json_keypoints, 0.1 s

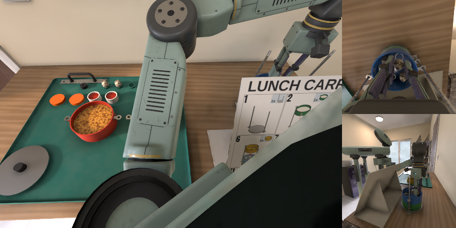R 342 -542 118, 0 0 -100, -70 -71 0, 23. Base. Head -33 55. Camera 216 -39 436, 48 -31 -82, -54 -84 0
{"arm": {"points": [342.4, -541.5, 238.4, 357.1, -526.2, 118.4, 326.7, -557.3, 118.5]}, "base": [0.0, 0.0, 0.000], "head": [-0.576, 0.958]}

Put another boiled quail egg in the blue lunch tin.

{"arm": {"points": [343.5, -543.5, 214.4, 357.7, -528.7, 94.4, 328.4, -558.7, 94.5]}}
